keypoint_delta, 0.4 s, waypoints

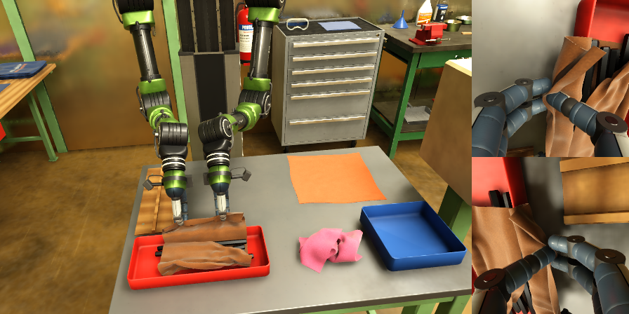R -177 659 709, 3 98 -21, -7 21 97, 0, tips 0 -3 141, 12 7 145, -12 6 145. L -61 658 722, 3 98 -21, 8 -22 -97, 0, tips 0 4 141, 12 -7 145, -12 -8 145. Base. Camera 1560, -2 54 84, 100 4 0

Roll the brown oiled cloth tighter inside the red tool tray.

R498516511502495486502497486t500511494i500489495m500489495 L499515512502496485502498484t500488494i500512495m500514494 B500500500
